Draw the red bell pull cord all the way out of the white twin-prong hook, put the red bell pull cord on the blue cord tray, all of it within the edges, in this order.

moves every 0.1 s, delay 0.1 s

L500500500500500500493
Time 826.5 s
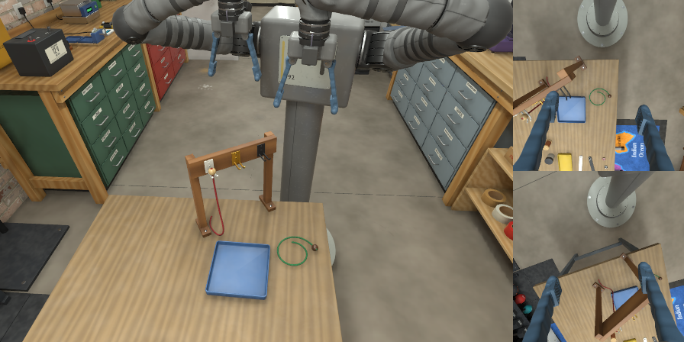C542 R483598460500600500597500476124e410567480 L529598414500600500597500476124e611548409

L494500496501498500500
L486501489503495501478
L472503480505490501500
L460505471507485502482
L451506466509481502500
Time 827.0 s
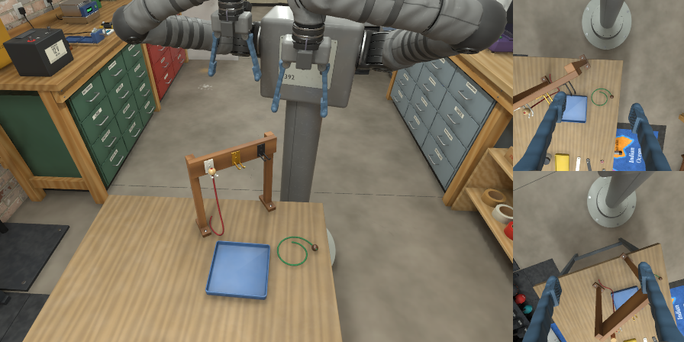C542 R483598460500600500597500476124e410567480 L521599409499600505599502486088e604550408

L446507464510480503485
L445509464510479503500
L444511465509479503485
L443514467509479503500
L442517469508480504484
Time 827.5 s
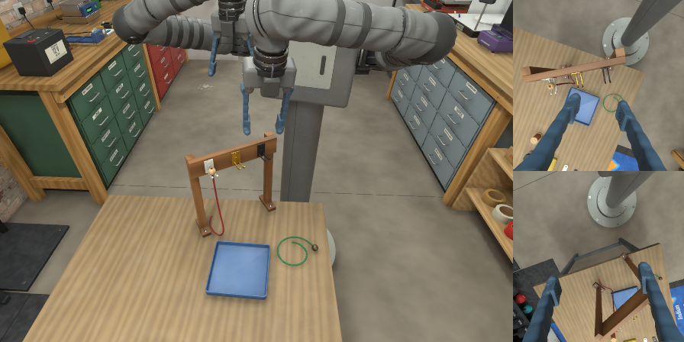C542 R483598460500600500597500476124e410567480 L498602394492598520598505517059e580556407

L443523475508480504500
L444530482508479503492
L453533492508481503500
L465531501507484503500
L480522504504490502500
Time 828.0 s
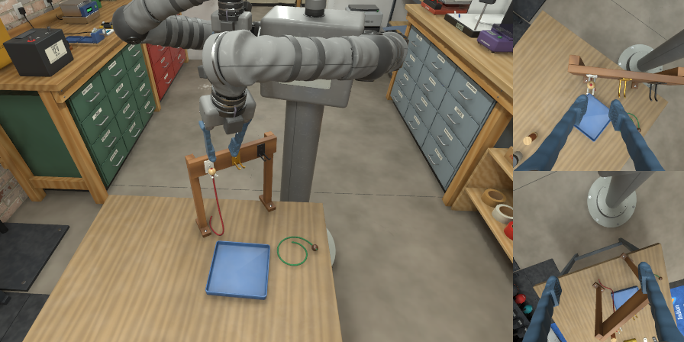C542 R483598460500600500597500476124e410567480 L478613387483594528590504542036e560565412

L490512503
L496504502500498501500
L499501501
hold
hold
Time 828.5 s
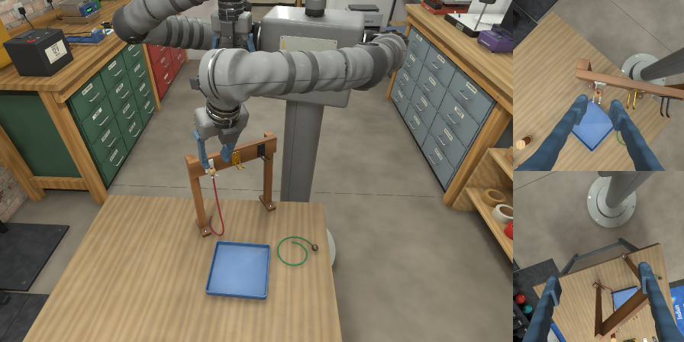C542 R483598460500600500597500476124e410567480 L474617388479593529587504549036e559570411

L499502501
L497512503
L494524507
L492533510
L492533510
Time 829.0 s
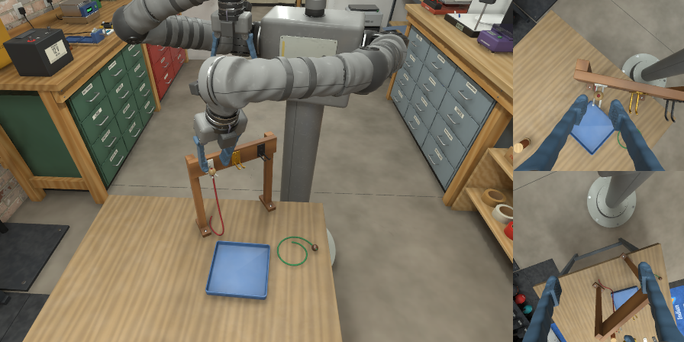C542 R483598460500600500597500476124e410567480 L473622390479593529587504549036e559572411

L494526508
L496518505
L498510503
hold
hold
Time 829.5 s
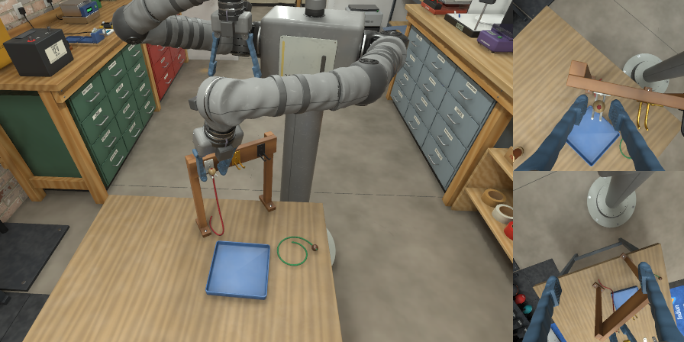C542 R483598460500600500597500476124e410567480 L471631392479593529587504549036e560579409

L500500500500500500464
hold
hold
hold
hold
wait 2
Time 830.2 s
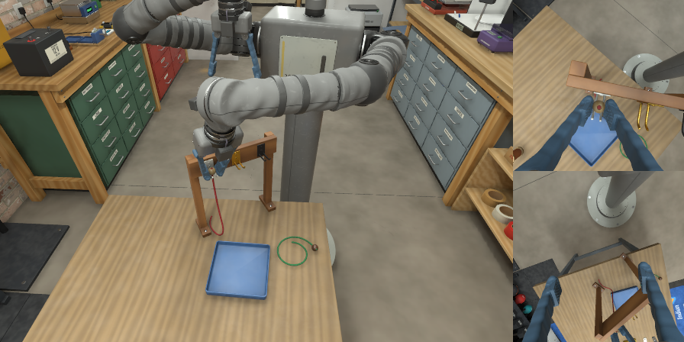C542 R483598460500600500597500476124e410567480 L471631392479593529587504549018e560579409

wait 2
L501493498499499501500
L502486496498497502500
L505475491496495503500
L507467486495493504500e519487493
L510459478495492505500
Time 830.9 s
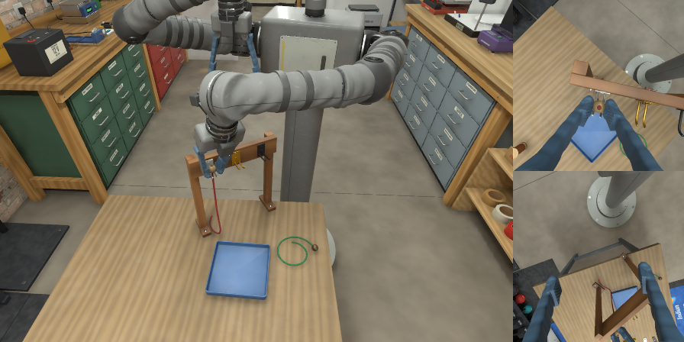C542 R483598460500600500597500476124e410567480 L471628391477594527586507551018e562577408

L513454473495491505500
L517452466495491505500
L519454463494491505500
L520461461494491505500
L520468461494491505500
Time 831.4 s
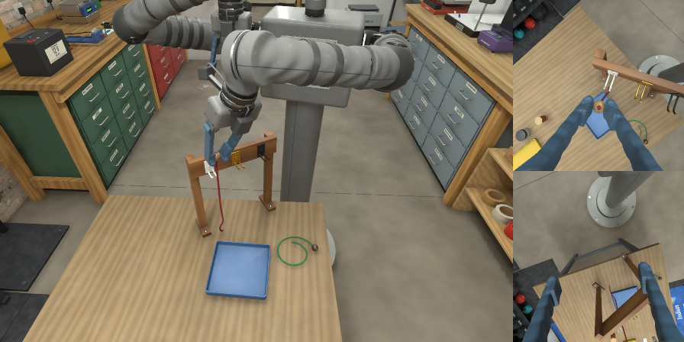C542 R483598460500600500597500476124e410567480 L477609379467593516578517561018e571568406

L519477464494491505500
L518483466494491505500
L516490471494491505500
L513494475495492505500
L510497480495493504500
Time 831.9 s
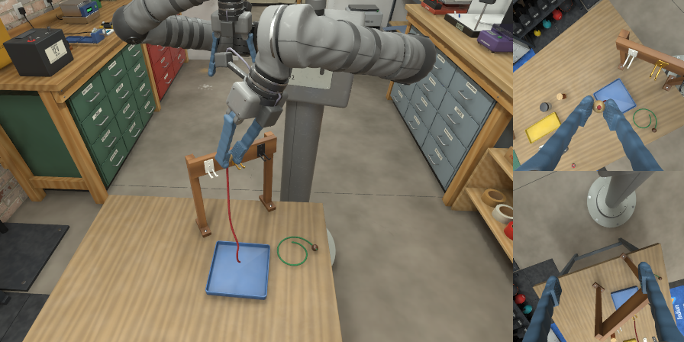C542 R483598460500600500597500476124e410567480 L485598364459591502567528568018e580564405

L507499485496495503500
L504500491
L502500496499498501500
L501500499
hold
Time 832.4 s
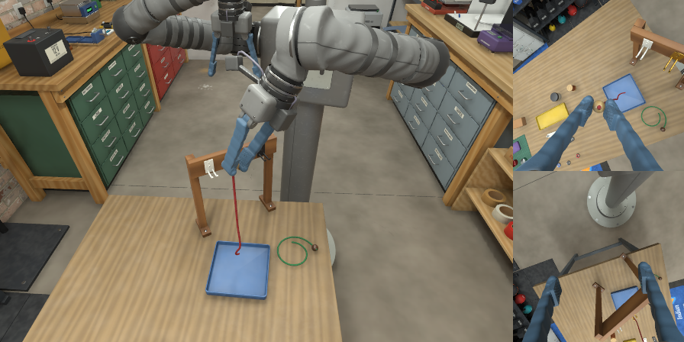C542 R483598460500600500597500476124e410567480 L488598358455589495561535571018e585565403

hold
hold
hold
hold
hold
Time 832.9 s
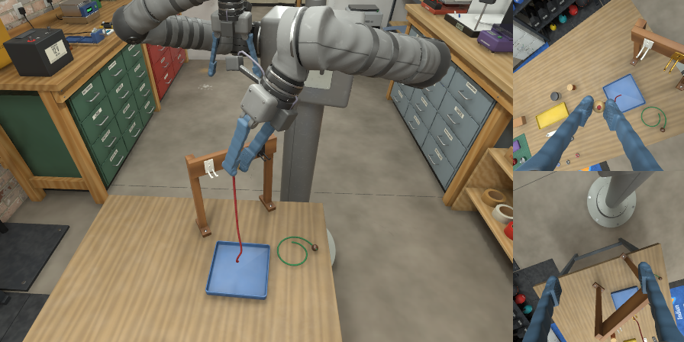C542 R483598460500600500597500476124e410567480 L488598358455589495560535572018e586565403

hold
hold
hold
hold
hold
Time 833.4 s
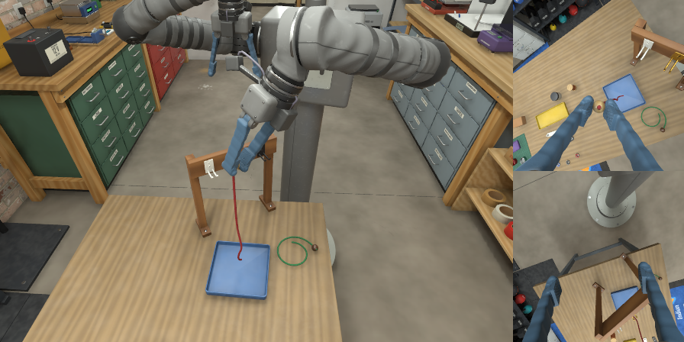C542 R483598460500600500597500476124e410567480 L488598358455589495560535572018e586565403

hold
hold
hold
hold
hold
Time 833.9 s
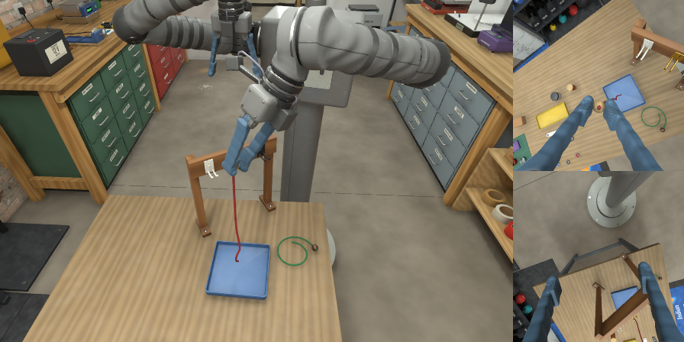C542 R483598460500600500597500476124e410567480 L488598358455589495560535572018e586565403

hold
hold
L501501500
L508508499501500499500
L516517500
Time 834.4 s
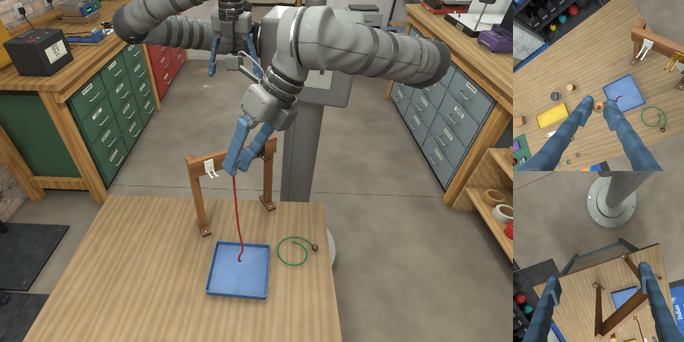C542 R483598460500600500597500476124e410567480 L488598358455589495560535572018e586565403

L523530511502499499500
L523539524503498498500
L510545537503497498500
L493546540503498498500
L474547533504498498500e486527496
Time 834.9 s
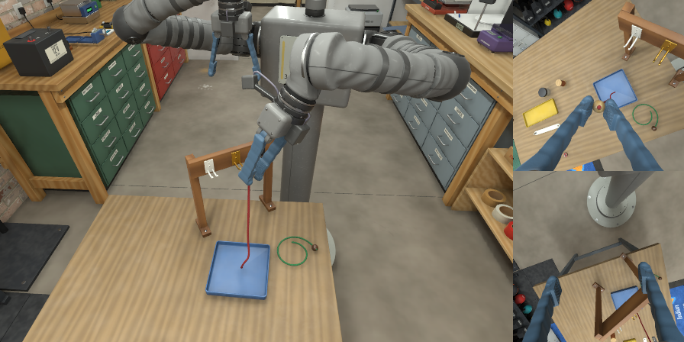C542 R483598460500600500597500476124e410567480 L496610364457590495559532574018e598572400

L463547521504498497500e467526499
L456547504504498497500
L457547488503497498500
L464547473502497499500
L474547462501497499500
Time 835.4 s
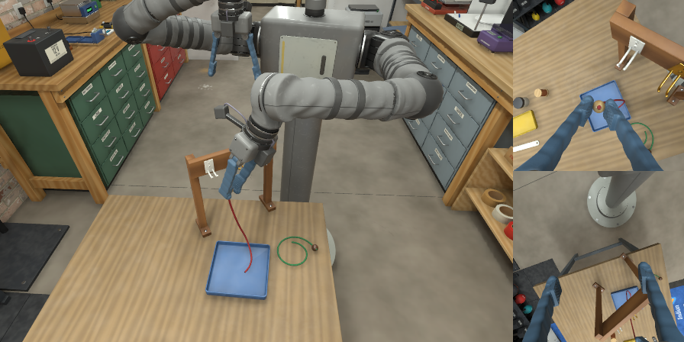C542 R483598460500600500597500476124e410567480 L481630372461592500558525577018e584583400

L489547455501497498500
L504547453501497498500
L520547457501497498500
L532547464502497498500
L542546477502497498500
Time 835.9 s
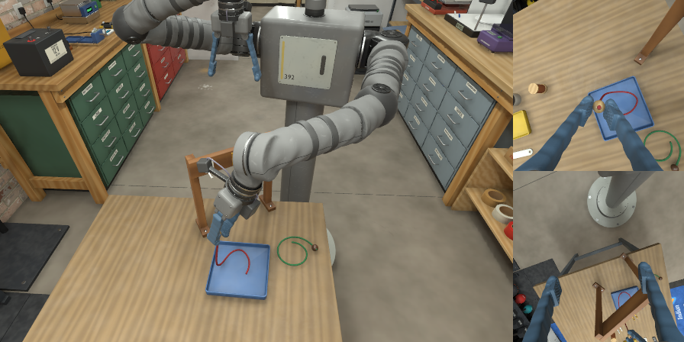C542 R483598460500600500597500476124e410567480 L477651355463593502556520580018e567592405

L547546491502497498500
L545547509502498498500
L539546524503498498500
L525547537503498498500
L512545543504498498500
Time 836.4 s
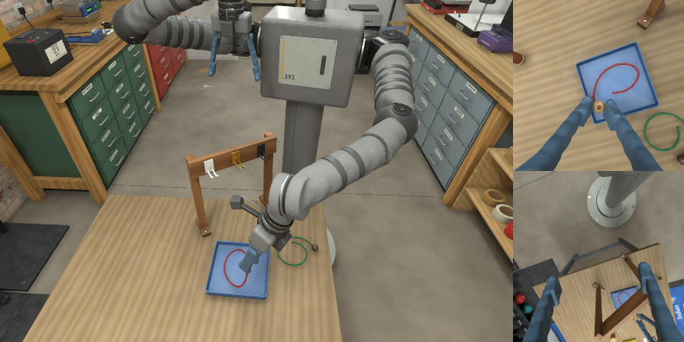C542 R483598460500600500597500476124e410567480 L495671352466594503553517583018e583603401

L497542541504498498500
L487536532504498498500
L482527521503498498500
L483520512
L489511506
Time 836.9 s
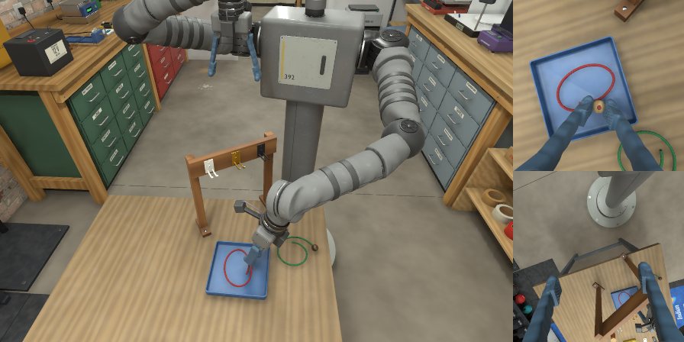C542 R483598460500600500597500476124e410567480 L495688367469595507551511585018e588613402

L494506502500499500500
L498501500
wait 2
L500500500500500500514
hold
L500500500
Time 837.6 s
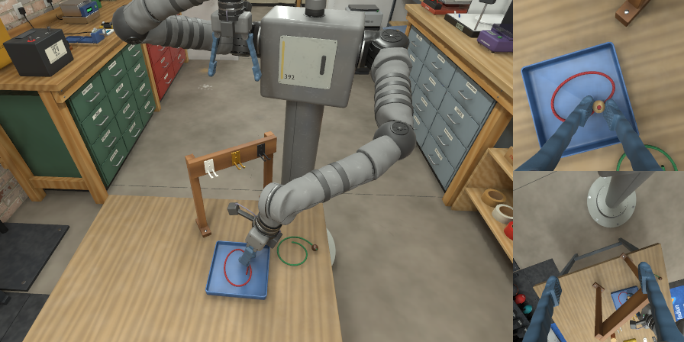C542 R483598460500600500597500476124e410567480 L492691369469595507550510586018e585614402

hold
hold
hold
L500498500
L502488500e504497498
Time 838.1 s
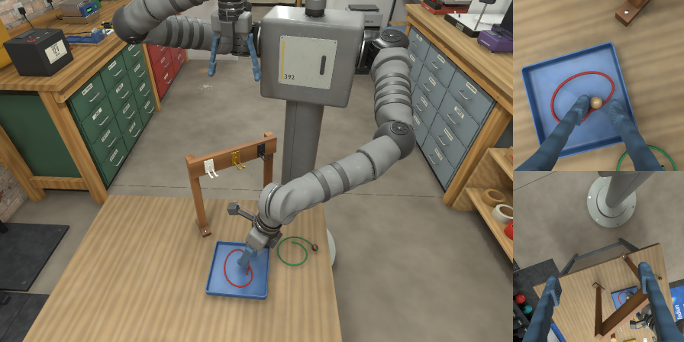C542 R483598460500600500597500476124e410567480 L492691369469595507550510586032e585614402

L504476499
L508458498
L511445498
L514436497
L515437497
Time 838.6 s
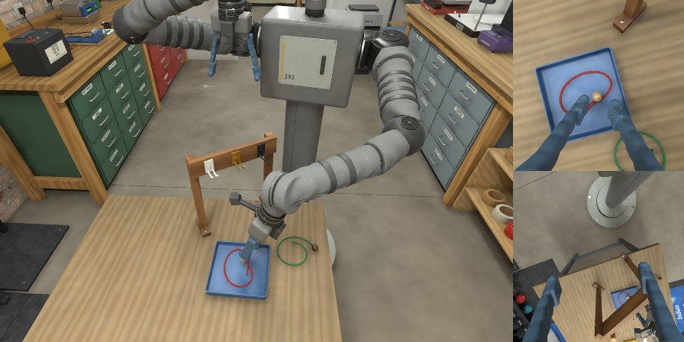C542 R483598460500600500597500476124e410567480 L494679368469595507550510586032e589608400

L511455498
hold
hold
hold
hold
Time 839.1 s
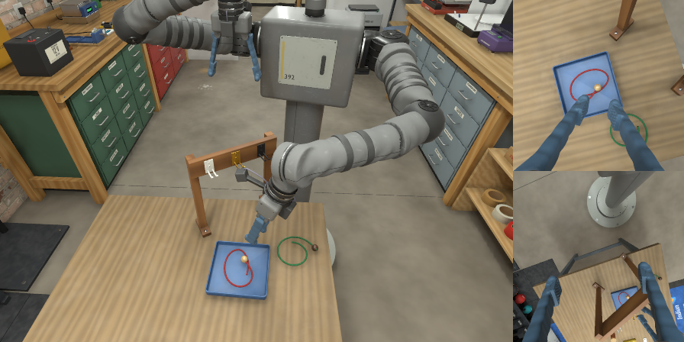C542 R483598460500600500597500476124e410567480 L498662368469595507550510586032e594598399

hold
hold
hold
hold
hold
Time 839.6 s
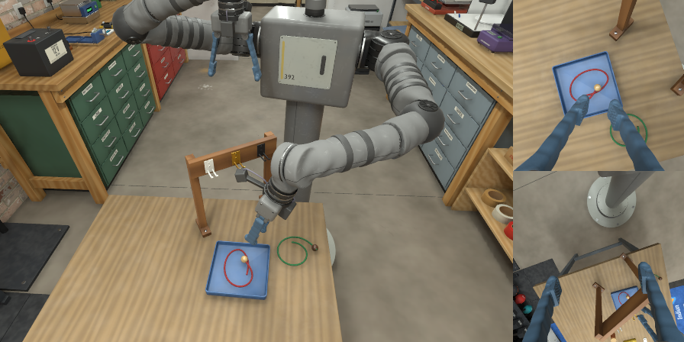C542 R483598460500600500597500476124e410567480 L498662368469595507550510586032e594598399

hold
hold
hold
hold
hold
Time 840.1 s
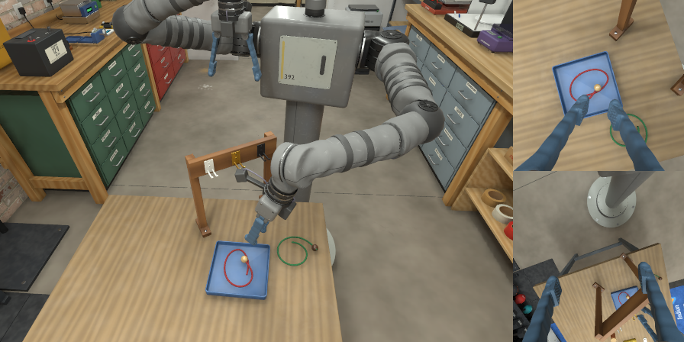C542 R483598460500600500597500476124e410567480 L498662368469595507550510586032e594598399

done
